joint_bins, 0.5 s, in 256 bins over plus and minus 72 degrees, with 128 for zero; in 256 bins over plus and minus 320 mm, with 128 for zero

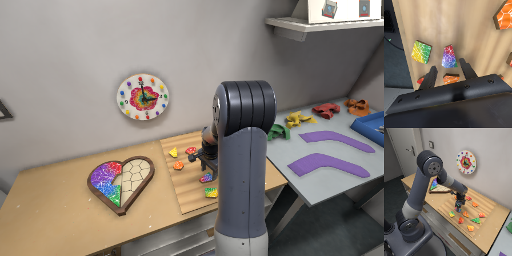R joints 16 36 99 0 46 -126, 450 -110 60, -1 0 -100, 93 35 -1, 58. Torso joints 472. Base. Camera 22 124 710, 73 -26 -63, -34 -94 0

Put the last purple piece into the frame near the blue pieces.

128 132 129 128 123 128 134 128 128 128 128
